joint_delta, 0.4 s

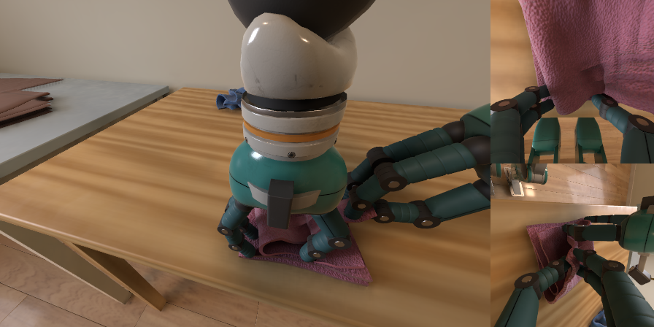R joints 87 73 -98 130 91 -23 -25, 334 -71 80, 1 67 -74, -1 74 67, 0, tips 0 -9 146, 12 5 148, -12 6 147. L joints 108 32 -109 121 -101 53 22, 297 9 23, -1 -7 -100, 0 -100 7, 51, tips 0 36 145, 12 -32 146, -12 -32 146. Torso joints 469. Base. Head 14 39. Camera 190 21 230, 75 19 -63, 25 -97 0

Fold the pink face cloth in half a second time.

R501500500500500500501500t500512494i500490496m500491496 L498490501490505504498508t500500500i500497501m500497500 B500500500 E500500
